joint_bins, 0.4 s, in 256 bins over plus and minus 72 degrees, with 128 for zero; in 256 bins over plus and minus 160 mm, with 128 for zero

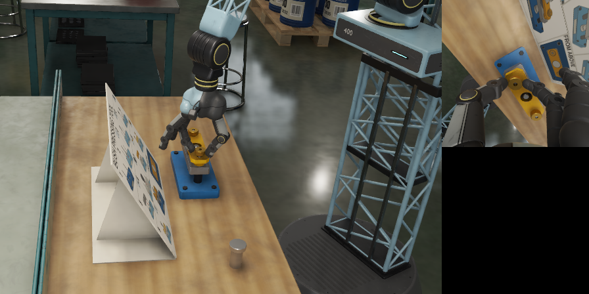R joints 7 52 10 102 -17 28 68, 727 7 134, 0 0 -100, 58 -81 0, 29, tips 0 -27 176, 30 95 176, 0 25 178, -30 96 176. Torso joints 700. Camera 1528 1166 928, -52 -70 -49, -83 56 9

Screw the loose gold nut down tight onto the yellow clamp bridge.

142 132 146 127 101 134 65 60 128 127 128 128 144 119 128 130 128 128 144 118 129
